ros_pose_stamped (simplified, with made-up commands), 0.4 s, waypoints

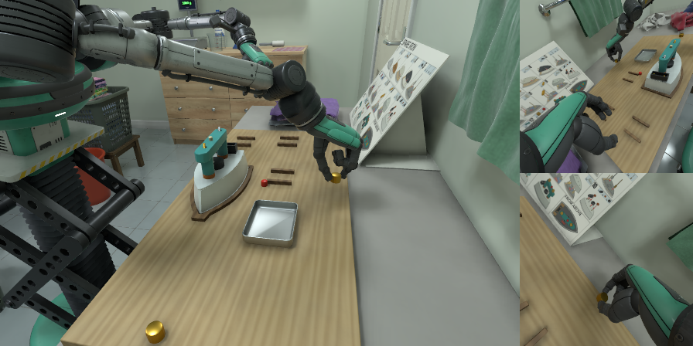R 692 8 69, 3 1 -100, 94 35 3, 5, tips 15 34 124, 16 64 125, 7 43 69, -10 40 61, -21 40 55. L 452 312 155, -13 -23 -96, -87 49 0, 36, tips 15 -21 125, 24 -73 126, 7 -72 126, -10 -40 66, -21 -39 59. Base. Camera 669 -533 364, -21 85 -48, 98 21 -4
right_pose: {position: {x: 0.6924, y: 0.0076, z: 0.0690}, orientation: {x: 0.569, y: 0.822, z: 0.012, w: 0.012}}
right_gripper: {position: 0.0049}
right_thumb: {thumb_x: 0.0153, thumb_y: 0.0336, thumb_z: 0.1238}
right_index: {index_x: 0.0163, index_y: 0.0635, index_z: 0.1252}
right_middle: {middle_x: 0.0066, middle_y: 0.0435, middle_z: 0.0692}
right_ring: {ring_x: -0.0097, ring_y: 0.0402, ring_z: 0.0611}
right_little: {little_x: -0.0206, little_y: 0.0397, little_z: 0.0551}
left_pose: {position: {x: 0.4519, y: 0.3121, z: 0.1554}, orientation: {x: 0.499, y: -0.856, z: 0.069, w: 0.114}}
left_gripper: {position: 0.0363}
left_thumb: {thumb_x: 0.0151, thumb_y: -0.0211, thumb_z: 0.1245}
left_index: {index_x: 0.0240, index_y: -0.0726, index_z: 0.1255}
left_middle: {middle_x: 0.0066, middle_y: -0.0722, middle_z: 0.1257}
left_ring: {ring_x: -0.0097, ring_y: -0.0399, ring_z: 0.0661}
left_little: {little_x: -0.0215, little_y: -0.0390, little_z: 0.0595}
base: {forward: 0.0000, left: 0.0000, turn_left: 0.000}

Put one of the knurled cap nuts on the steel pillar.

right_pose: {position: {x: 0.6176, y: 0.0220, z: 0.1190}, orientation: {x: 0.526, y: 0.850, z: 0.014, w: 0.013}}
right_gripper: {position: 0.0000}
right_thumb: {thumb_x: 0.0169, thumb_y: 0.0504, thumb_z: 0.1178}
right_index: {index_x: 0.0185, index_y: 0.0462, index_z: 0.1195}
right_middle: {middle_x: 0.0066, middle_y: 0.0435, middle_z: 0.0645}
right_ring: {ring_x: -0.0097, ring_y: 0.0411, ring_z: 0.0566}
right_little: {little_x: -0.0210, little_y: 0.0405, little_z: 0.0521}
left_pose: {position: {x: 0.4508, y: 0.3126, z: 0.1553}, orientation: {x: 0.499, y: -0.856, z: 0.069, w: 0.114}}
left_gripper: {position: 0.0364}
left_thumb: {thumb_x: 0.0152, thumb_y: -0.0215, thumb_z: 0.1245}
left_middle: {middle_x: 0.0070, middle_y: -0.0725, middle_z: 0.1257}
left_ring: {ring_x: -0.0097, ring_y: -0.0399, ring_z: 0.0659}
left_little: {little_x: -0.0213, little_y: -0.0389, little_z: 0.0595}
base: {forward: -0.0002, left: -0.0001, turn_left: -0.001}
